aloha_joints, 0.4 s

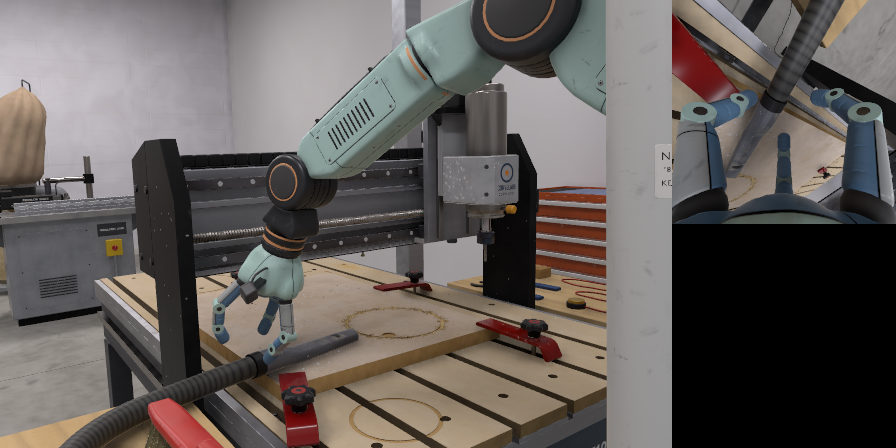R joints -62 44 77 -4 33 6, 301 624 88, 12 37 -92, 52 77 38, 68, tips 0 -42 146, 36 21 147, -36 21 147. Torso joints 285. Camera -453 334 359, 97 20 -13, 20 -98 -3
[-1.082, 0.763, 1.347, -0.066, 0.579, 0.103, 0.48, 0.000, -0.042, 0.146, 0.036, 0.021, 0.147, -0.036, 0.021, 0.147, 0.285]

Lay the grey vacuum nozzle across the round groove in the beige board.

[-1.072, 0.859, 1.286, -0.063, 0.542, 0.093, 0.45, 0.000, -0.039, 0.146, 0.033, 0.019, 0.146, -0.033, 0.019, 0.146, 0.285]
